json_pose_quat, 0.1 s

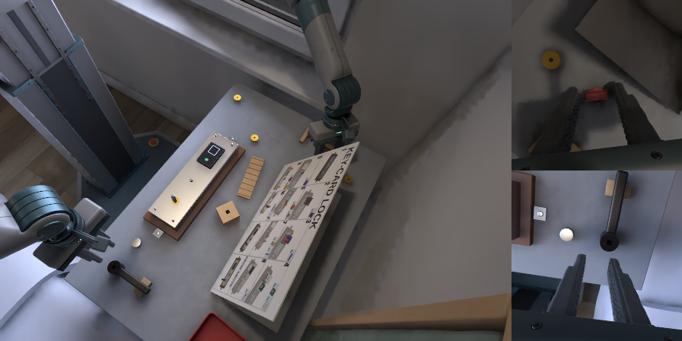R 349 -287 109, -1 0 -100, 2 -100 0, 30. L 688 251 31, 19 -17 -97, -65 -76 1, 46. Base. Camera 704 -259 852, -20 41 -89, 85 52 5
{"right": {"position": [0.349, -0.287, 0.109], "rotation": [0.000, -1.000, -0.008, 0.003], "gripper": 0.030}, "left": {"position": [0.688, 0.251, 0.031], "rotation": [0.048, 0.931, -0.341, 0.119], "gripper": 0.046}, "base": [0.000, 0.000, 0.000]}

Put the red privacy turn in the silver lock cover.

{"left": {"position": [0.689, 0.251, 0.025], "rotation": [0.046, 0.932, -0.339, 0.121], "gripper": 0.056}}
